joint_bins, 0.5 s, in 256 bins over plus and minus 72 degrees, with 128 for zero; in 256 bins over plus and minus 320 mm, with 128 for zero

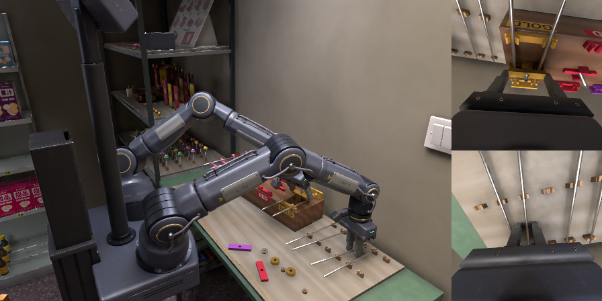R joints 9 61 -13 52 -9 62 -4, 625 -359 831, 0 0 -100, 14 99 0, 23. L joints -33 66 8 63 -55 53 72, 611 -116 930, 47 5 -88, -11 99 0, 76. Torso joints 518. Base. Camera -138 -882 1522, 45 81 -37, 87 -50 -2

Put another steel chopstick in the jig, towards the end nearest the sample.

128 127 128 128 128 129 128 0 128 128 128 128 128 128 128 211 128 128 128 128
